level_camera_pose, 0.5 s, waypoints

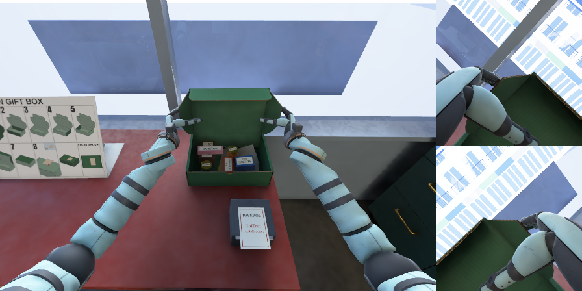R 171 376 541, -76 0 65, 65 0 76, 81, tips 12 -10 103, 18 89 104, 4 94 103. L -93 376 538, 75 -1 66, 66 0 -75, 81, tips 12 10 103, 17 -88 105, 4 -95 103. Base. Head 0 39. Camera 1408, 0 70 72, 100 0 0
R543594385424500565565500576081t500500500i500500500m500500500 L477594385575499566566500425081t500500500i500500500m500500500 B500500500 E500500

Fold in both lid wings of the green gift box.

R542594383413500549549500587081i500498500m500495502 L477594382586499550550500414081t500501500i500498499m500506503
